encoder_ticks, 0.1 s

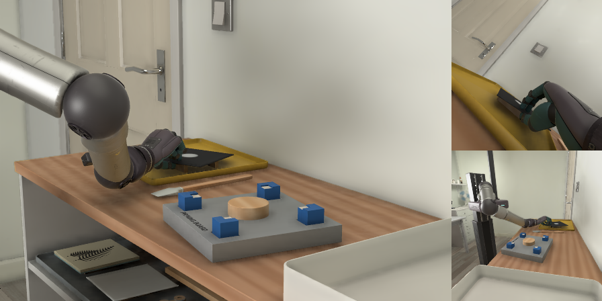R joints 27 110 52 101 -68 -44 -44, 473 358 30, 45 67 -60, 34 49 80, 5, tips 15 37 124, 24 56 125, 6 57 125, -10 40 58, -21 40 53. Torso joints 793. Base. Camera 455 -1273 419, 8 97 -22, 100 -8 0
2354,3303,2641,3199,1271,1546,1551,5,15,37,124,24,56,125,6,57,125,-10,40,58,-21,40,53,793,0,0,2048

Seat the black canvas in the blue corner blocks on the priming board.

2358,3297,2649,3206,1249,1540,1569,0,16,51,119,22,50,123,6,49,122,-10,41,57,-21,41,52,793,0,0,2048
